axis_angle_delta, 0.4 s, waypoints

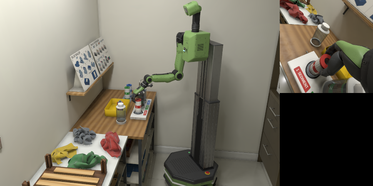R 503 -149 143, 0 0 -100, 100 2 0, 52, tips 16 10 124, 24 77 126, 7 77 125, -10 43 56. Base. Camera 1221 2078 1141, -29 -88 -37, -95 32 -1

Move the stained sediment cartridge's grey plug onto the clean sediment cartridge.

position: 2.9 -1.3 4.4; rotation: 0.01 0.02 -1.00 2.4; gripper: 7.0; thumb: -0.1 -0.6 0.0; index: -0.1 1.2 0.0; middle: 0.0 1.1 0.0; ring: 0.0 -0.1 0.6
base: 0.0 0.0 0.0
